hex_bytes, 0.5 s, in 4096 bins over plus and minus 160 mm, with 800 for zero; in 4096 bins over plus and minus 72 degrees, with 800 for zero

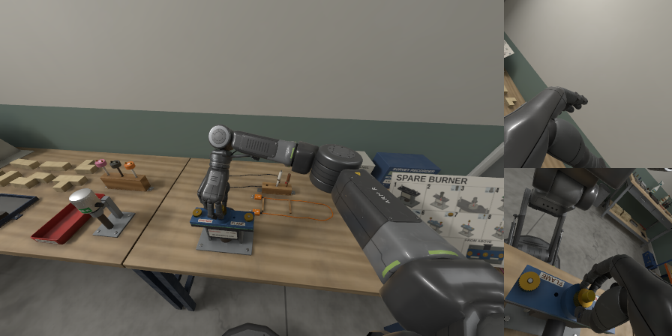R -94 435 328, -1 100 0, -26 0 -97, 24, tips 15 26 124, 24 65 125, 6 65 125, -10 40 66, -21 39 60. L -263 -18 187, 50 8 86, 84 19 -50, 96, tips 15 12 123, 21 -106 124, 4 -106 125, -13 -107 122, -28 -104 102. Base. Head -15 38. Camera 1429, 0 63 78, 100 -1 0

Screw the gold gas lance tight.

80F8028048008059FCEEB80B8B47D57F978F7E480079D7D88017FF7B880B80C7C57FE7FB801800800800000800800800800800800800800800800800800800800800800800800800800
